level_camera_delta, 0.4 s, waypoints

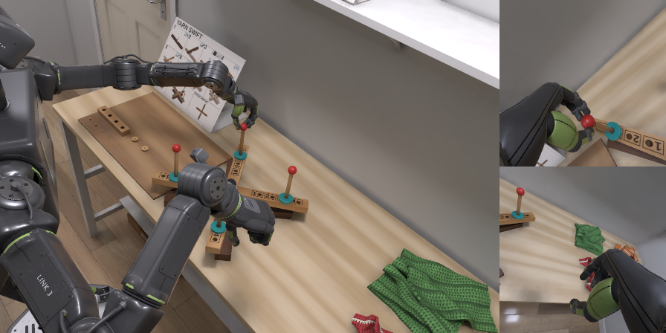R 62 703 551, -1 100 0, 95 1 32, 22, tips 15 21 124, 15 73 125, 7 44 74, -9 40 66, -21 39 59. L 55 819 1087, -1 100 0, -83 0 -55, 18, tips 16 -30 124, 23 -64 125, 6 -61 125, -10 -43 56, -22 -42 51. Base. Camera 1023, 6 67 74, 100 -9 0

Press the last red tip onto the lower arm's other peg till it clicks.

R500500500500500500499t501500500i500500500m500500500r500500500l500500499 L500504498500500500485t501491498i499507498m500503499r500500500l501501501 B500500500
